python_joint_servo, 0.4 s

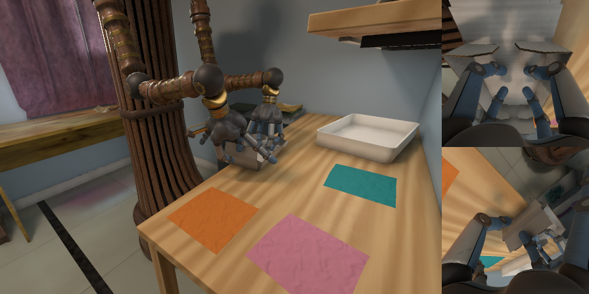R joints -10 11 14 90 23 -104 -93, 612 -134 875, -4 42 -90, -8 90 43, 30, tips 0 -25 179, 146 0 158, 0 25 179, -143 0 160. L joints -19 9 9 90 12 -94 -120, 602 73 828, 3 -24 -97, 66 73 -17, 55, tips 0 37 179, 38 0 179, 0 -37 179, -37 0 179. Torso joints 545. Base. Camera 1010 -642 1178, -62 68 -40, 75 66 -4
right.servo_j([-0.179, 0.198, 0.240, 1.574, 0.400, -1.809, -1.628])
right.gripper.move(0.030)
right.move_thumb(0.000, -0.025, 0.179)
right.move_index(0.146, 0.000, 0.158)
right.move_middle(0.000, 0.025, 0.179)
right.move_ring(-0.143, 0.000, 0.160)
left.servo_j([-0.329, 0.149, 0.161, 1.563, 0.215, -1.637, -2.098])
left.gripper.move(0.055)
left.move_thumb(0.000, 0.037, 0.179)
left.move_index(0.038, 0.000, 0.179)
left.move_middle(0.000, -0.037, 0.179)
left.move_ring(-0.037, 0.000, 0.179)
torso.move(0.545)
base.move(0.000, 0.000, 0.000)

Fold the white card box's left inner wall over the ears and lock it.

right.servo_j([-0.247, 0.193, 0.273, 1.582, 0.397, -1.796, -1.597])
right.gripper.move(0.031)
right.move_index(0.147, 0.000, 0.157)
right.move_middle(0.000, 0.025, 0.180)
right.move_ring(-0.147, 0.000, 0.156)
left.servo_j([-0.327, 0.147, 0.164, 1.543, 0.230, -1.623, -2.108])
left.gripper.move(0.059)
left.move_thumb(0.000, 0.041, 0.180)
left.move_index(0.046, 0.001, 0.181)
left.move_middle(0.000, -0.038, 0.179)
left.move_ring(-0.038, 0.000, 0.179)
